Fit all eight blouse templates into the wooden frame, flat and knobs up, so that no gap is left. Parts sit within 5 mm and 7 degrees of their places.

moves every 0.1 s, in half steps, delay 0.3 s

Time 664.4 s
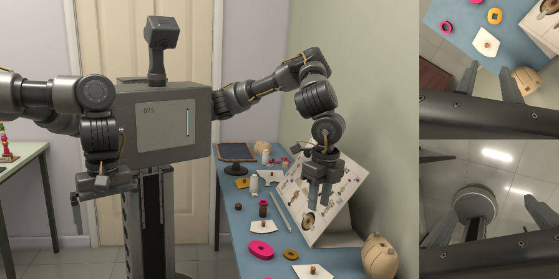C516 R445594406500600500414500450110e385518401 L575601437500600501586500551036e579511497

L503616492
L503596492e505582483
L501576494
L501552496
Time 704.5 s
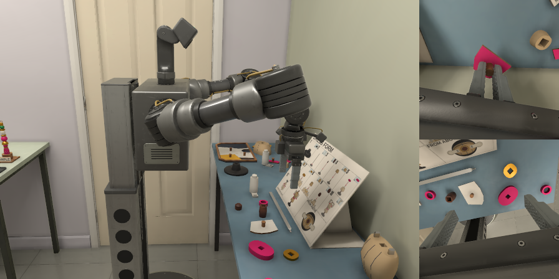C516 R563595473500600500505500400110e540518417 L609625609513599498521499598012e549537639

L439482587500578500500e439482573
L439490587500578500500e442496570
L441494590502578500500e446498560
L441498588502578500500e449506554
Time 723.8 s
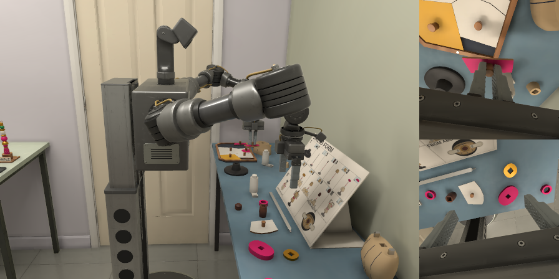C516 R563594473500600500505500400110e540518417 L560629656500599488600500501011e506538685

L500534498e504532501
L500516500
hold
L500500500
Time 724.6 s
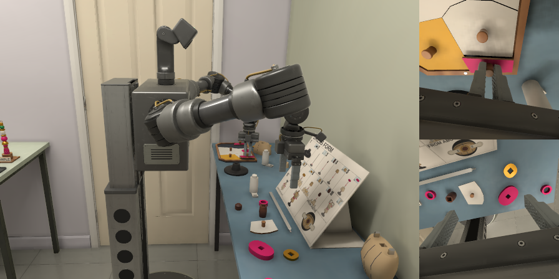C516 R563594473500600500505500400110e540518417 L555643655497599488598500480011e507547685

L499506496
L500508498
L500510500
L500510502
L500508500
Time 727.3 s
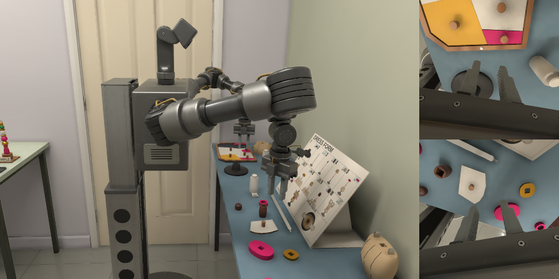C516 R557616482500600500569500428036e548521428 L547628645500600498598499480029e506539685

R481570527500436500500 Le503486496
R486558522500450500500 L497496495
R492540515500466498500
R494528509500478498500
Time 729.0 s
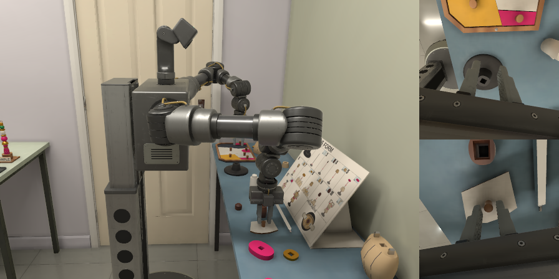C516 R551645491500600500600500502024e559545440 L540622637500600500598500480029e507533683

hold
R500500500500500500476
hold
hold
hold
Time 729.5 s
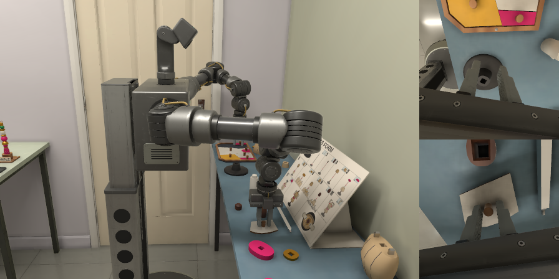C516 R551648492500600500600500502024e559547440 L540622637500600500598500480029e507533683

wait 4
R498488500
R500470500
R500440502500506500500
R501414508500514500500
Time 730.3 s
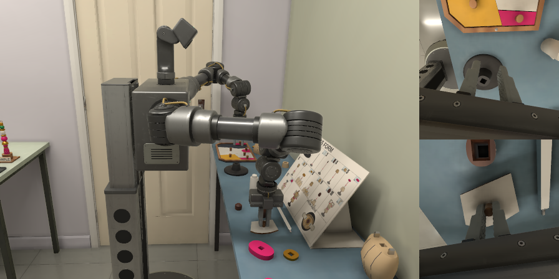C516 R551648492500600500600500502013e559547440 L540622637500600500598500480029e507533683

R503398529500534500500
R508392552500552500500e494408539
R512402575500562502500e498416562
R515418583500562502500e501432571
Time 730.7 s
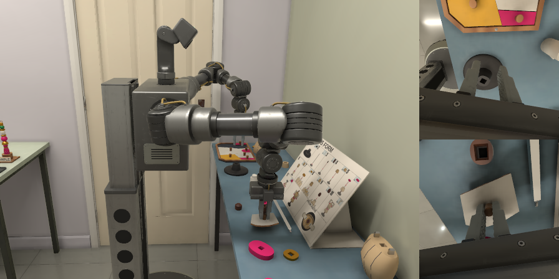C516 R551641492500600500600500500013e558540439 L540622637500600500598500480029e507533683

R515438580500554500500e503454569
R513456567500542500500e503470559
R508472548502526500500e499482540
R505482531502516500500
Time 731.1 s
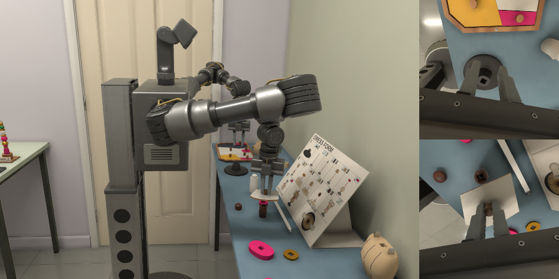C516 R553620504500600500593500463013e558524449 L540622637500600500598500480029e507533683

R501492516
hold
R500500500
hold
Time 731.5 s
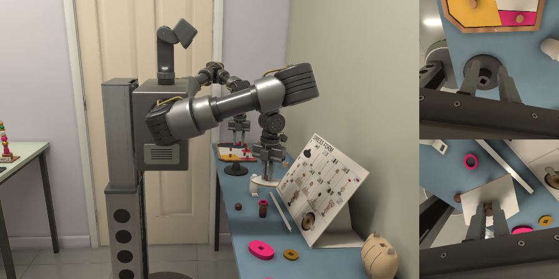C516 R555613514500600500583500444013e558520458 L540622637500600500598500480029e507533683

hold
B500500505
B500500518
B500500537
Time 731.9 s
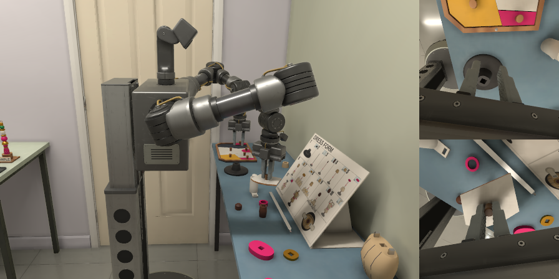C516 R555613515500600500583500444013e558519458 L540622637500600500598500480029e507533683

R499500504 L497500504 B500500553
B500500563
L495500503 B500500565
R498498502 B500500559
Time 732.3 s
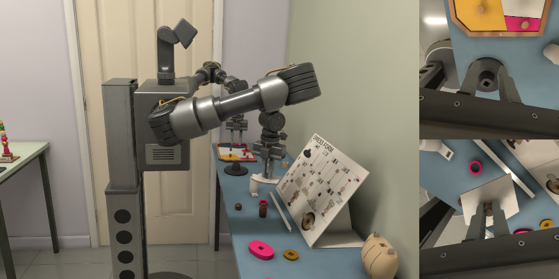C516 R556613519500600501585501448013e561519463 L535622641500600501599500484029e501533686

B500500546
R501500496 L503498496 B500500527
B500500511
R503500494 L505500497 B502500507
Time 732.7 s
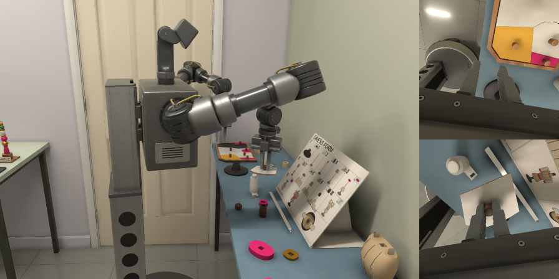C516 R557613537500600500592500462013e572520485 L517622654500600500600500500029e473533693

B505500515
B508500526
R499500506 B510500536
L497502504 B512501545
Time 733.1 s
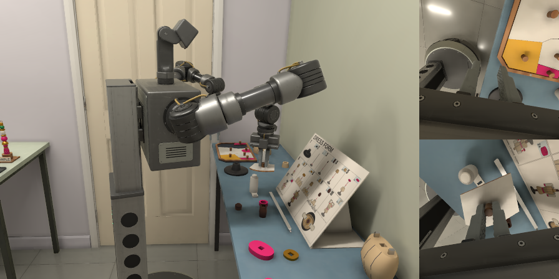C516 R557613545500600500595500469013e575520492 L509622658500600500600500508029e464533694

L498500502 B514501554
B516501560
B519501566
B520501573
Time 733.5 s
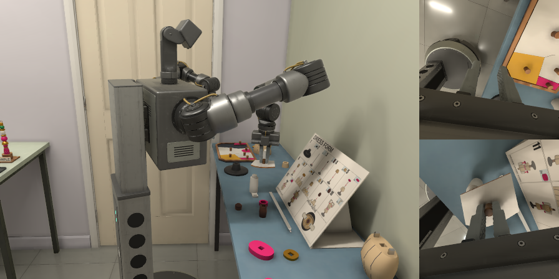C516 R559613557500600500598500478013e582519505 L501622665500600500599500517029e453533696

L498502502 B521502577
B522502581
B524502584
R498500502 B524502586
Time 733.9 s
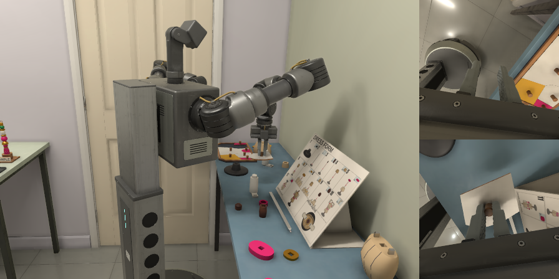C516 R560613580500600500600500496013e592519533 L482622675500600500594500535029e430533697

B524502587
B523502586
B523502584
B523502583
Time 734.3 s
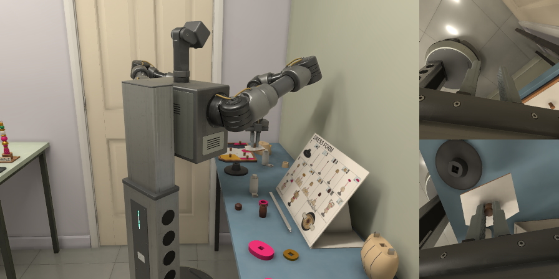C516 R555613609500600500598500520013e597519572 L457622683500600500583500556029e400533692

R500498498 B522502578
B520502574
B519502568
B517501561
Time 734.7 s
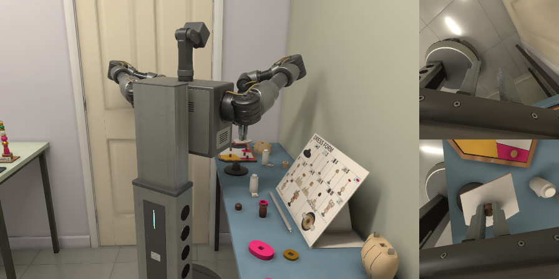C516 R544613633500600500592500540013e593520610 L433622685500600500569500572029e373533680

B515501554
R502500498 L502498500 B512501546
B510501539
L502498500 B508501529
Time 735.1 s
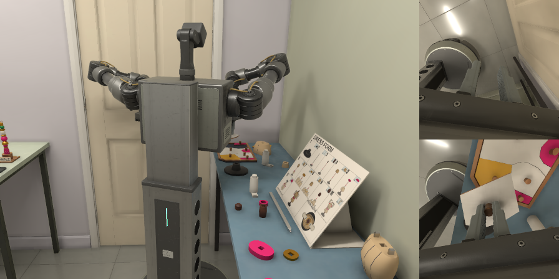C516 R528613656500600500580500560013e582520641 L408622681500600500551500586029e353533665

B505501519
L502500500 B503501510
R502500498 L504500501
hold
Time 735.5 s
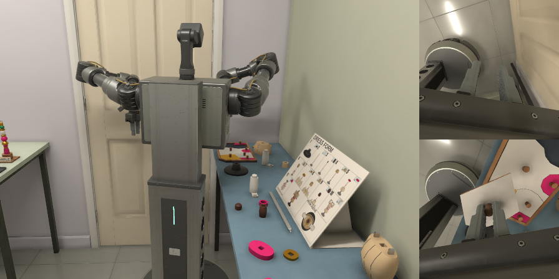C516 R518613666500600500573500569013e574520657 L396622677500600500541500591029e344533655

hold
hold
R507504507500504500500 B500500500
R515508519500508500500
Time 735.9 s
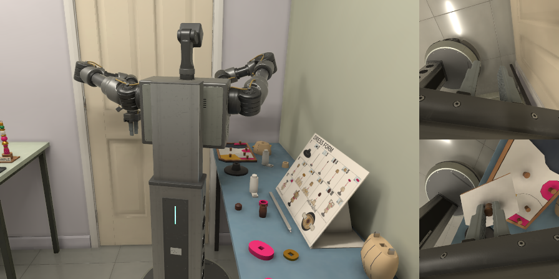C516 R517613667500600500571500570013e573520659 L394622677500600500539500592029e343533654

R532518538500518500500
R546526556500528500500
R561536575500540500500
R571540587502550500500
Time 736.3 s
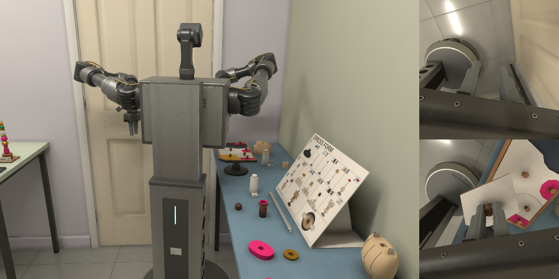C516 R518614669500600500573500568013e574520659 L394622677500600500539500592029e343533654

R576546591502556500500e529538499
R576548591502560498500
R574548591502558498500
R571550589502554500500
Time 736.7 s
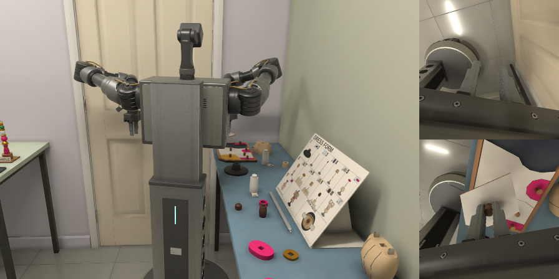C516 R526619679499600499585501553013e580527659 L394622677500600500539500592029e343533654

R564550579502546500500
R553550563500536500500
R532554540500524498500
R515554519
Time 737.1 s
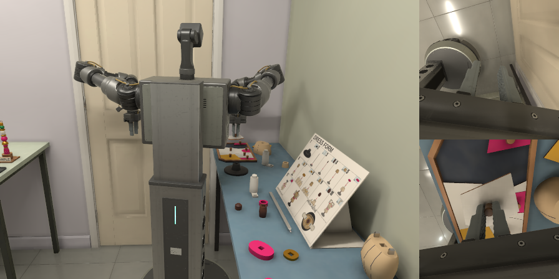C516 R542629698500600500599501514013e583535659 L394622677500600500539500592029e343533654

R503546507502504500500
R500532502
hold
hold
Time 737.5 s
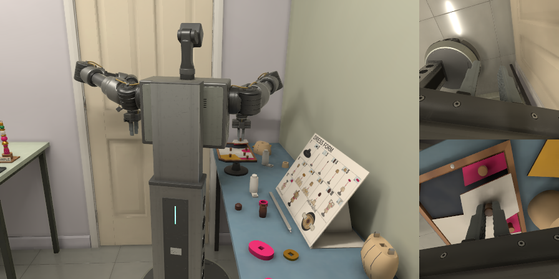C516 R550639707500600499600500496013e581544661 L394622677500600500539500592029e343533654

R498500500
hold
hold
R500502500
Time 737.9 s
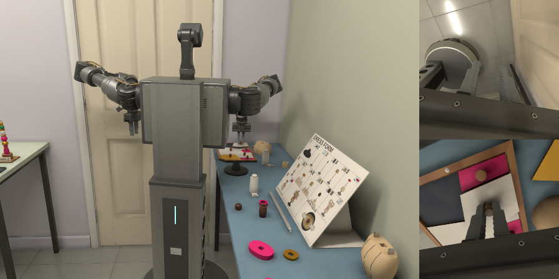C516 R550643707499600500600501496013e582547662 L395622677500600500539500592029e343533654

R500504500500502500500
R500506500
R498508500
R498508500
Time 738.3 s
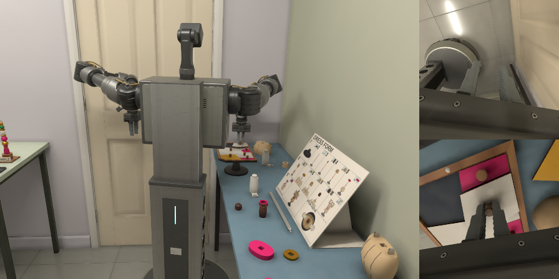C516 R550644707499600500600501496013e581547662 L394622677500600500539500592029e343533654

R500510498
R500508500
R502508500
R500504500
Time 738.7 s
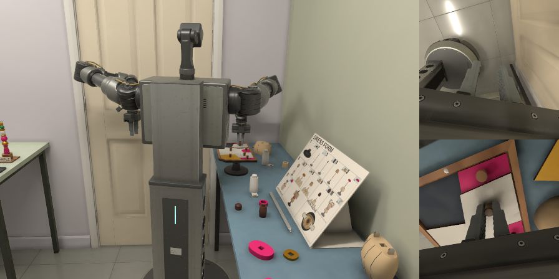C516 R550645707499600500600501495013e581548662 L394622677500600500539500592029e343533654

Re496492501
hold
hold
hold
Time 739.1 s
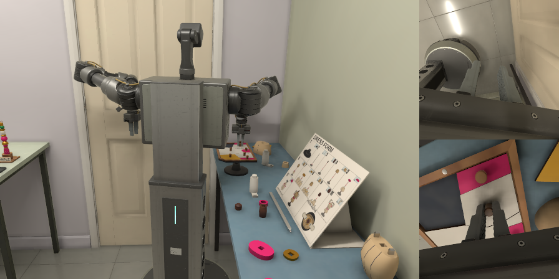C516 R550646707500600500600500495013e581549662 L394622677500600500539500592029e343533654

R500500500500500500517
hold
hold
hold
hold
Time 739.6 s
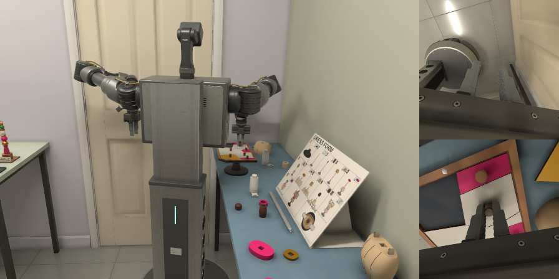C516 R550646707500600500600500495013e580548662 L394622677500600500539500592029e343533654

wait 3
R500488500500500500506
R502472500500498500500
R508454501500494500500
R520446503500484500500
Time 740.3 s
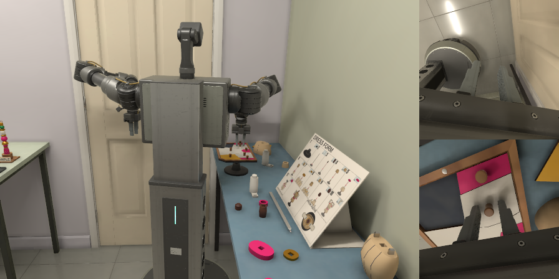C516 R550646707500600500600500495030e580548662 L394622677500600500539500592029e343533654

R547454512500466500500
R573470522500448500500
R597486528500432500500
R604494531500422500500e520500489
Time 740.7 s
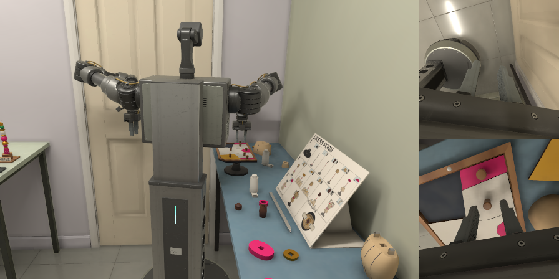C516 R551639708500600500600500499036e582543661 L394622677500600500539500592029e343533654

R605502529500420500500e520514491
R601508529500422500500e511526498
R585516524500434498500e504536503
R568522519500450498500e497540506
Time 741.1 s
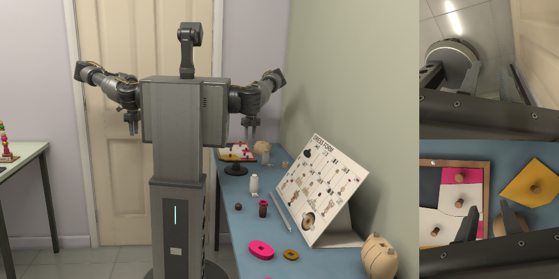C516 R567635712499600500592501538036e586539659 L394622677500600500539500592029e343533654

R543526511500466498500
R521524506500480500500
R506514503500490500500
R502506500
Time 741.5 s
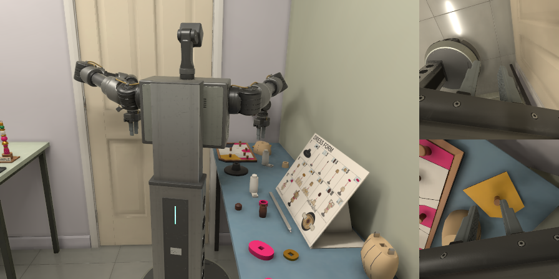C516 R582637716499600500570501571036e587546659 L394622677500600500539500592029e343533654

hold
hold
R500508500500500500494
R498516500500500500491
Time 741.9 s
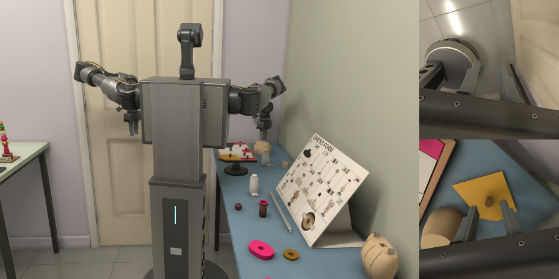C516 R586641718499600500560501580036e586549660 L394622677500600500539500592029e343533654

R498526500
R500530500500500500497
R500528500
R500522500
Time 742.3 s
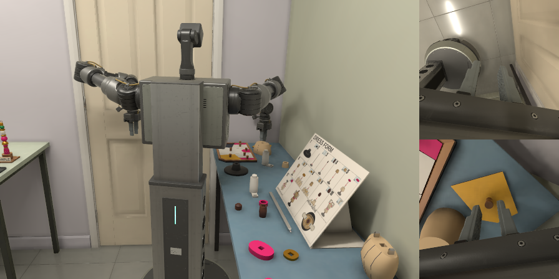C516 R586643717499600499560501580027e586550660 L394622677500600500539500592029e343533654

hold
R500504500
hold
R500500500500500500476
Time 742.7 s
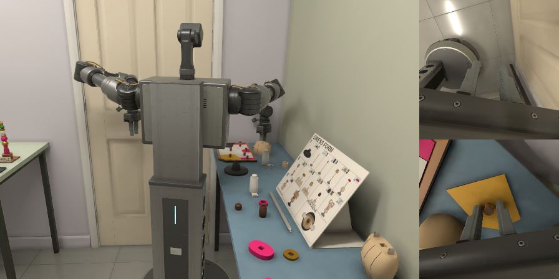C516 R586648718499600499560501580024e585553660 L394622677500600500539500592029e343533654

R500500500
hold
hold
hold
hold
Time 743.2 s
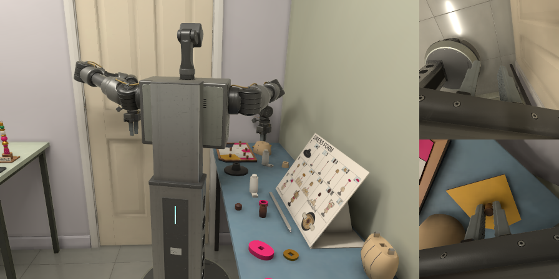C516 R586648718499600499560501580013e584554660 L394622677500600500539500592029e343533654

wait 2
R500488500
R500474498
R500446500502492500500
R496428497500480500500
R490420488500456500500
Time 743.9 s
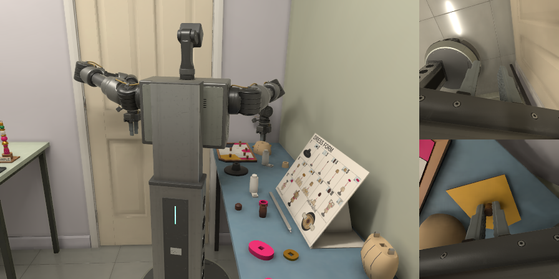C516 R586647718499600499560501580013e585553660 L394622677500600500539500592029e343533654

R477428478500434500500
R467440468500418500500
R459454463500414500500
R454466462500414500500
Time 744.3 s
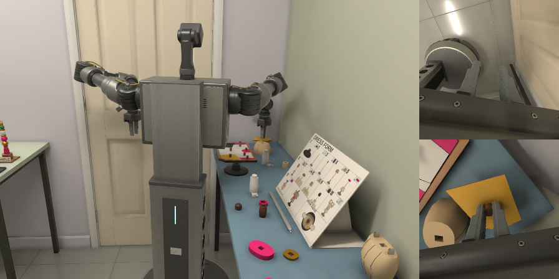C516 R585634717500600500545500589013e587545659 L394622677500600500539500592029e343533654

R452476462500414500500e512468486
R449482463498412500500e512484488
R449488465498412500500
R446490471500412500500
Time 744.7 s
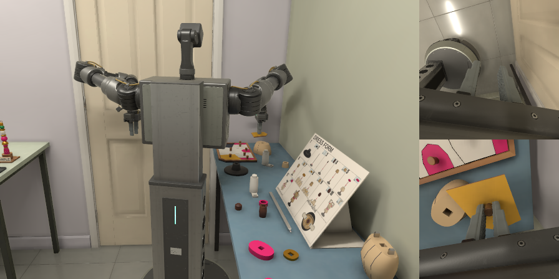C516 R577626710500600500491500600013e591533654 L394622677500600500539500592029e343533654

R445492475500412500500
R445494479500414500500
R442496484498412502500
R441498490498414502500e473496514
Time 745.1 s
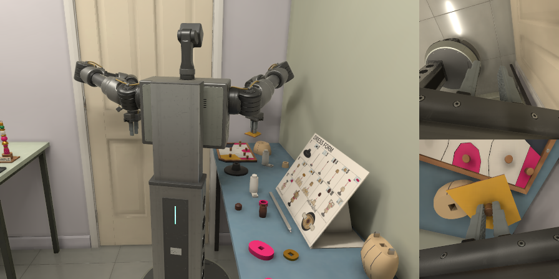C516 R567624704500600500438500578013e592530653 L395622677500600500539500592029e343533654

R442500497500412500500
R442502505500414500500
R442502511500412500500
R439506514500412502500
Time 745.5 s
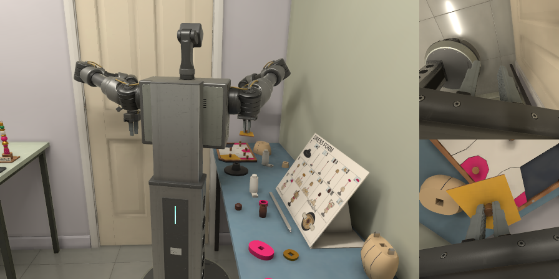C516 R557623701500600499405500533013e588527655 L394622677500600500539500592029e343533654

R440508519500412500500e452506523
R442512523500412500500
R443516527500414500500
R443522529502414502500e441520525
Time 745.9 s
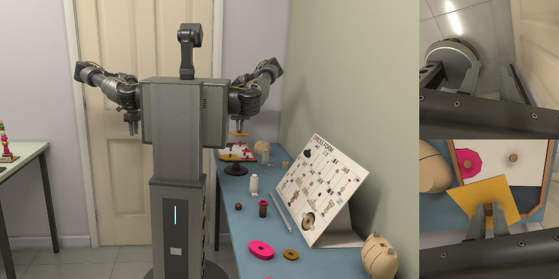C516 R547624703501600500401500483013e580526659 L394622677500600500539500592029e343533654

R445530529502414500500e446530524
R451542526502416500500e452542523
R464552522500424500500e456544519
R480560513500446500500e471550516
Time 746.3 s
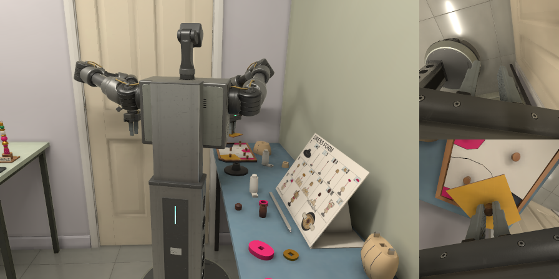C516 R535628708500600500431500428013e569528663 L394622677500600500539500592029e343533654

R491560505500468500500
R498548502
R500532500
hold
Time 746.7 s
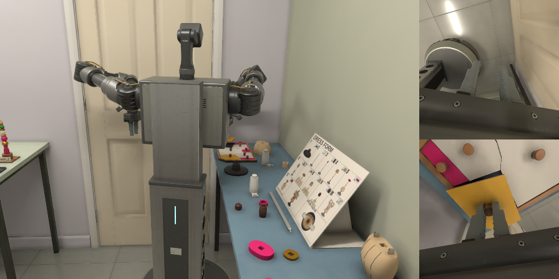C516 R528638712500600500468500405013e560537667 L394622677500600500539500592029e343533654

R500506498
hold
hold
R500500500500498500500
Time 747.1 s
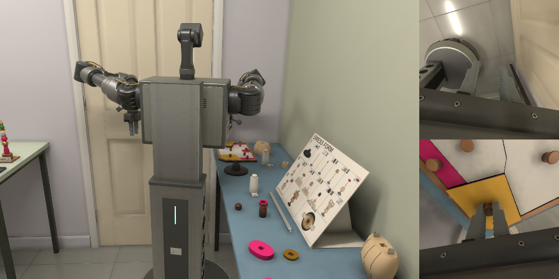C516 R528643712500600500471500404013e559542668 L394622677500600500539500592029e343533654

R500502498
R500506498
R500508498
R500510500
R500510500
